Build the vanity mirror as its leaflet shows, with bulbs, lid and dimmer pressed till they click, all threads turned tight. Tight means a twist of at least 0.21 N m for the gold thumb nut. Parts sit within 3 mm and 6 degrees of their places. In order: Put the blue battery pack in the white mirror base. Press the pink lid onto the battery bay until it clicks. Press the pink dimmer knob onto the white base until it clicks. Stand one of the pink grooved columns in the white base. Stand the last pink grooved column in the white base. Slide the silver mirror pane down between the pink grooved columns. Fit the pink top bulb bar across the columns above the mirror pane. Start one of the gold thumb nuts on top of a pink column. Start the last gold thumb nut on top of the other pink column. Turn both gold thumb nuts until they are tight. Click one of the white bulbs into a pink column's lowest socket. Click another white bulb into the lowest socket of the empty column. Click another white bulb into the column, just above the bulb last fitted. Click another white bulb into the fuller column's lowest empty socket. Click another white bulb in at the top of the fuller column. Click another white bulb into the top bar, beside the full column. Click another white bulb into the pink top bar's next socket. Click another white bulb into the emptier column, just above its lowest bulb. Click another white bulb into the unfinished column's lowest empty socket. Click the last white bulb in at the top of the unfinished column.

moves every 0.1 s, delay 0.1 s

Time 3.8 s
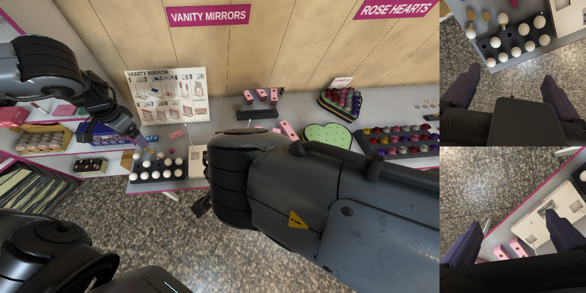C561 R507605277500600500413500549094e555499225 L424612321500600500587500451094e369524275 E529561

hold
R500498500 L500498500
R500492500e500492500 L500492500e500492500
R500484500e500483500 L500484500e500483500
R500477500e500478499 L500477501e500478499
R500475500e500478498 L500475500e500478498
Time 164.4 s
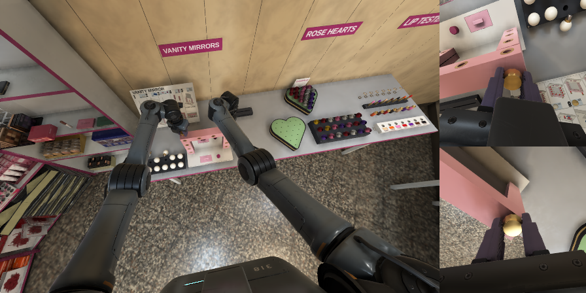C568 R511685357500600500553500585029e529612280 L449685346500600500405500530028e435611269 E490568

hold
hold
L500500500
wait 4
R500498500 L500498500
R500488500e505506498 L500488500
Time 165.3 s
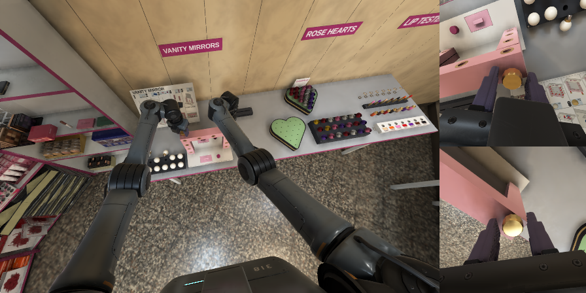C568 R511685356500600500553500585042e529612280 L449685346500600500405500530042e435611269 E490568

R503477500501499501500e512511498 L500478501501497500509
R513475500506497504500e523525492 L499479504502482501500e506507496
R522480497511494508500e537541483 L498487505504465502500e510518490
R519495479510494509500e543551469 L497493502505456502500e510524485
R508509461507497507500e539550455 L494492500507453502500
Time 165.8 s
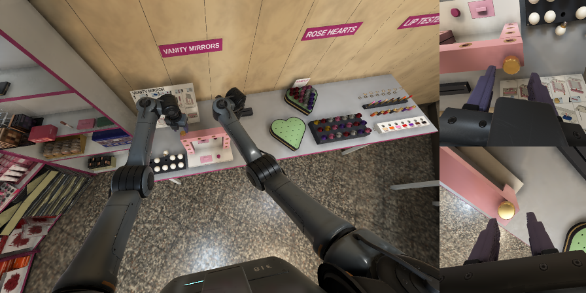C568 R518675353490599512548494588042e544629272 L449676348497600505401497486051e438616266 E490568

R499516450505499505500e531543449 L490494495509453502500
R496516448503500504500e525535450 L489498490511454501500
R495514449501502503500e524527453 L486503481513455500500
R494511449e525521456 L483507472515456499500
R493508449499502501500e529514465 L480513463516461497500
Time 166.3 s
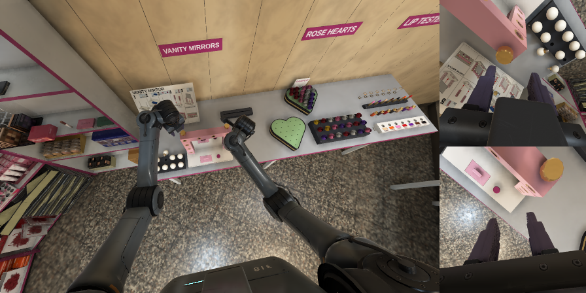C568 R516682328484597518549492587042e559647246 L443675341487598518441507420051e439635247 E490568

R493505449499503501500e531509474 L479517458515466496500
R492501449498504500500e535504481 L480519456514472495500
R491497449498504499500 L481520456513476495500
R491494449497503499500 L481521455511477494500
R492491450497503499500 L482521455511478492500
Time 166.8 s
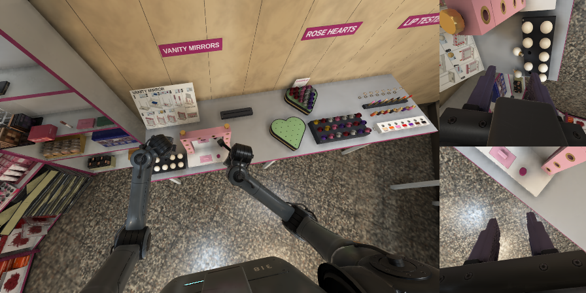C568 R511682299486598516554494584042e579648238 L431685318480592534496534406051e421647212 E490568

R492488453497504499500 L483522456511479491500
R493488458496504499500 L482522455510479491500
R496492476 L482522456509479490500
R499497493 L483523455509479488500
L484523455510478487500
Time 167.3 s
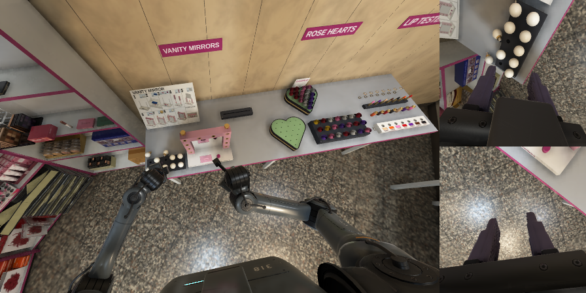C568 R508677279488599512558497581042e589644244 L422697293480588543540547421051e401638182 E490568

L484523455509477486500e493480451
L484523455509477485500e505484451
L485524455509476484500
L484524455508474483500
L484524455507474482500
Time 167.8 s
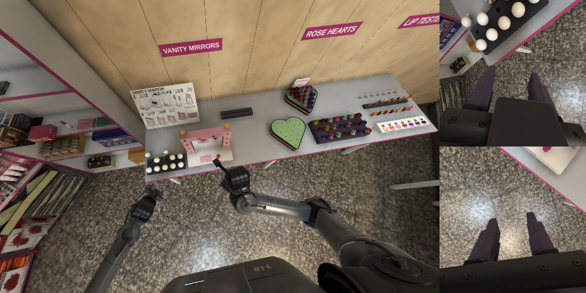C568 R508677279488599512558497581042e589644244 L412711265485585551585537462051e403628156 E490568

L485524454507473481500
L485524454507472480500
R500500500 L486522458506473480500
L488519463505476481500
L492512477503485488500
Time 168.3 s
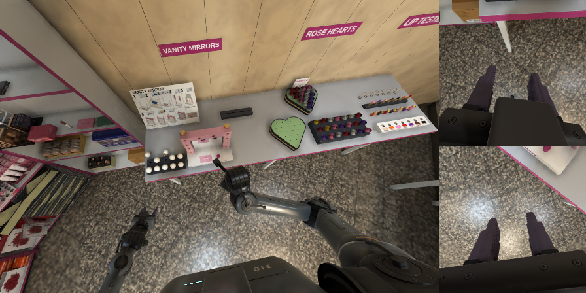C568 R508677279488599512558497581042e589644244 L405722244489584554599507509051e415622140 E490568

L497505492501494496500
hold
L501500501
hold
hold
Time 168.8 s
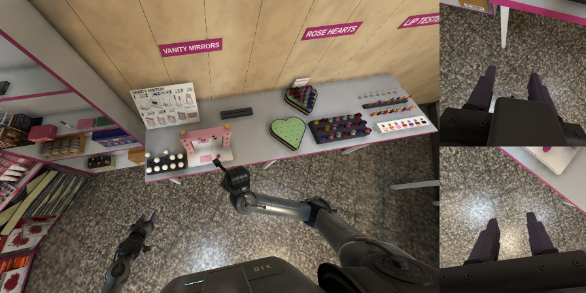C568 R508677279488599512558497581042e589644244 L404724240490583555598500518051e416622139 E490568

hold
L500501500
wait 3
B502502497
B506507489
B514514476
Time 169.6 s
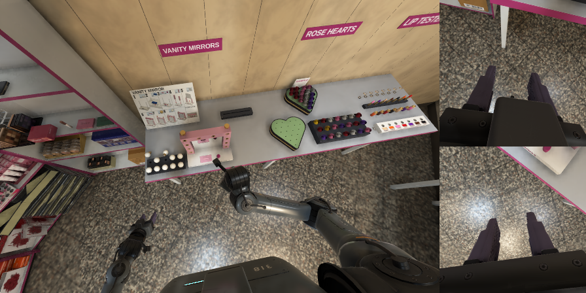C568 R508677279488599512558497581042e588644244 L404725239490583554598500518051e415622140 E490568

B522521462
B529527451
B535531441
B540535434
B543538429
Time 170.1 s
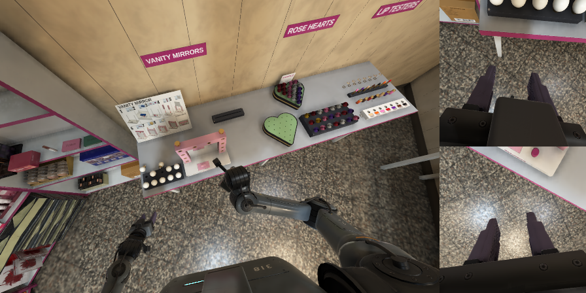C568 R508677279488599512558497581042e587644244 L404724239490583555598500518051e412622144 E490568

B545539427
B544538427
L501500501 B542536429
L501500500 B539534435
B534530443
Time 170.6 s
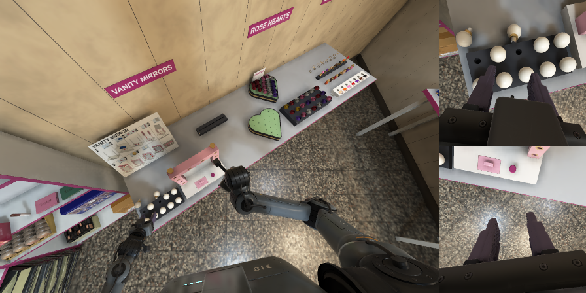C568 R508677279488599512558497581042e588644244 L404724240490583555598500518051e413622143 E490568

B528525453
B521519464
B513512477
B505505490
hold
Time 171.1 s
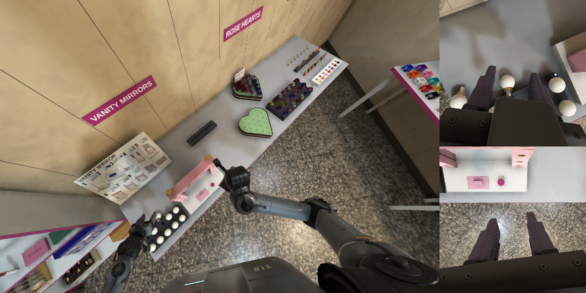C568 R508677279488599512558497581042e589645244 L404724240490583555598500518051e416622140 E490568

hold
hold
hold
hold
R500505500e500505500 L500505500e500505500
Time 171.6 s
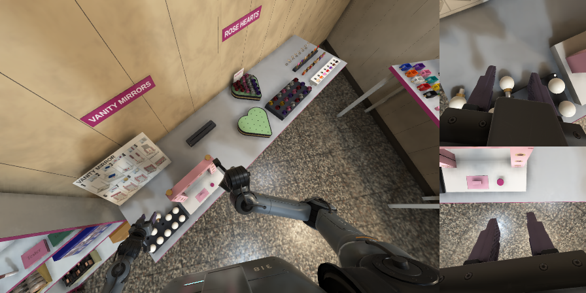C568 R508677279488599512558497581042e589644244 L404724240490583555598500518051e416622139 E490568

R500513500e500513500 L500513500e500513500
R500519499e500519500 L500519500e500519500
R500520500e500520500 L500520500e500520500
R500517500e500518501 L500517500e500518499
R500510500e500511501 L500510500e500511499
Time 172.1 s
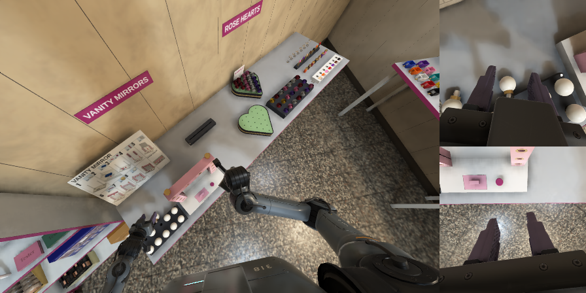C568 R508678279488599512558497581042e589645244 L404725240490583555598500518051e417622140 E490568

hold
L500500500
hold
hold
R497500501501500500538 L498501499499500500500
R483497504504501503500 L490503492494501498500
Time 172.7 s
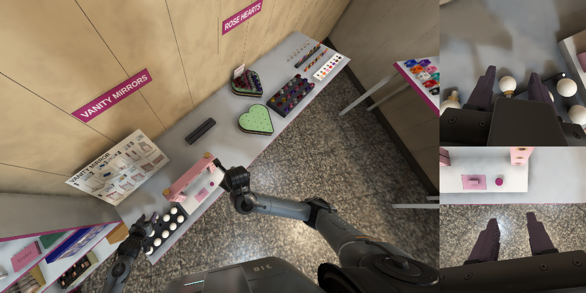C568 R508677279488599512558497581042e589644245 L404725240490583554598500518051e416622140 E490568

R466493507508502506500 L481506484488502497500
R455490509511502508500 L474506478484502497500
R453488510513502509500 L474506473482502497500
R453486510513502510500 L473505468481501499500
R453484509512502511500 L472505465482501501500
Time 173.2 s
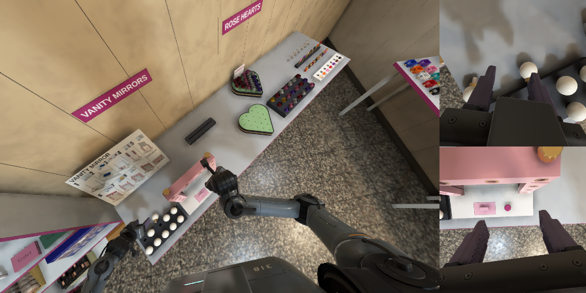C568 R488673284477592531562490578080e576645250 L392728228495595531599500515051e403618144 E490568

R455483508512502512500 L473510466485500504500
R457483507511502513500e469505491 L476514470488500506500
R458487510508503513500e461515454 L488511481493500504500
R461496512504504513500e460517428 L495503494
R473514514497504508500e462510427
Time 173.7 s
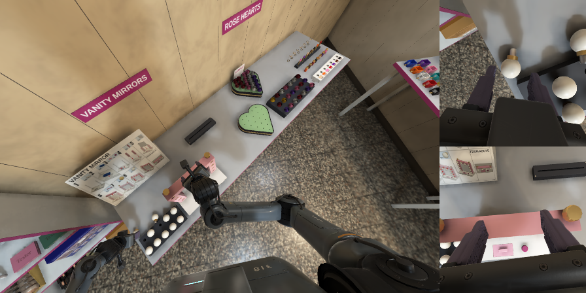C568 R461665290458576549569492572080e558650235 L381732214489599511598510515051e399616146 E490568

R485526514492503503500e466501447
R494520508494502501500e480498472
R499509502
hold
hold
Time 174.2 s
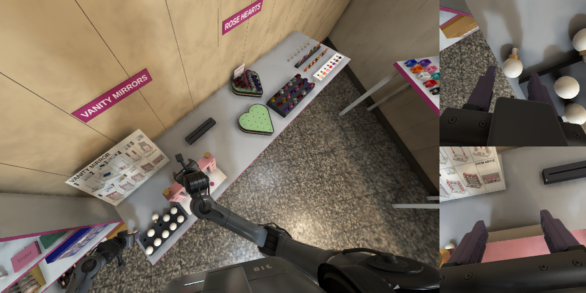C568 R457672294457579544571500570080e548650220 L381732214489599511598509515051e399616146 E490568

hold
hold
R501500500
R501500500 L501501499
hold
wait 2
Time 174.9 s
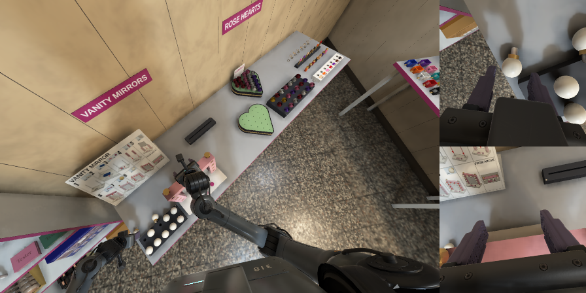C568 R457672294457579544571500570080e548650220 L381732214489599511598509515051e399616146 E490568

R500505500 L498512501500500500496
R500511500 L497524501500499501500
R500513500 L498527500
R500512500499500500500 L498524499500500500500
R500510500e502500497 L498515500
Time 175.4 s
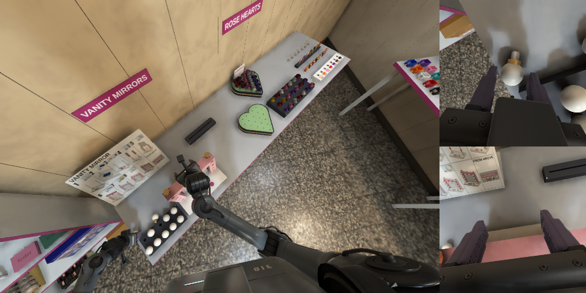C568 R457676294457579544571500570080e547649216 L381742214488599510598510515047e401622151 E490568

R500508500e505501502 L499506501500500500460
R500507500 L500502500500500500460
R500509499 L500501499500500500490
R501508499 L500501499500500500490
R502507498 L500501499500500500490
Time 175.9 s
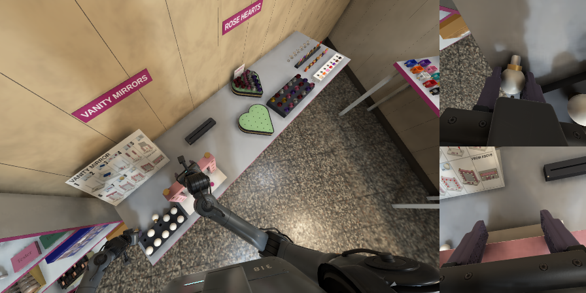C568 R456679294457579544571500570080e548650216 L380745214489599511598510515035e401623152 E490568

L500501499500500500490
L500499499
L500487499
L502474501501499500500
L513471512504495500500
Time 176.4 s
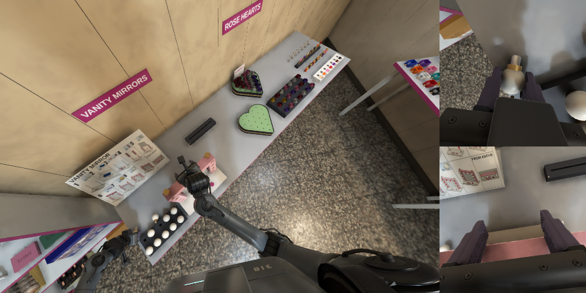C568 R456680294456579544571500570080e548650216 L380739215488599511598510516035e401620149 E490568

L527473523507492499500
L538478526508490498500
L542482523508490498500e520503489
L547485520508491498500e521503489
L549488517508492498500
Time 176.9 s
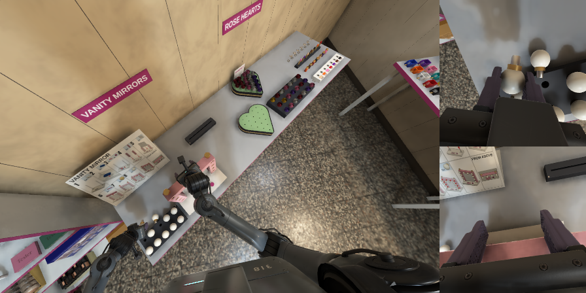C568 R456680294456579544571500570080e548650216 L403726228488596524594503535035e410621142 E490568

L550491516507492498500
L550493515507492498500
L551496515507492497500
L551498514507492496500
L551499514508492496500
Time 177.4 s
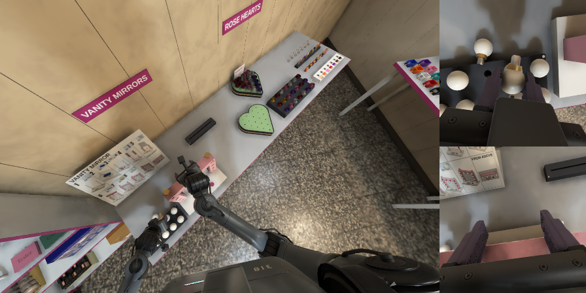C568 R456680294457579544571500570080e548650216 L427723236489593534588493547035e425626140 E490568

L551501514508491496500
L550504516509490495500
L547507518510490494500
L539512519511490493500
L528515519511489492500
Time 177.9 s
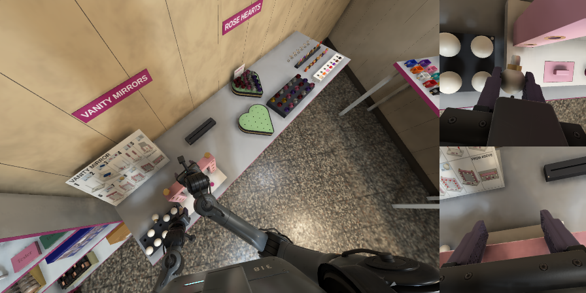C568 R456680294457579544571500570080e548650216 L453727246490587548576475560035e444633144 E490568

L512517518510490491500
L500517516509492492500
L496511509506495495500
hold
hold
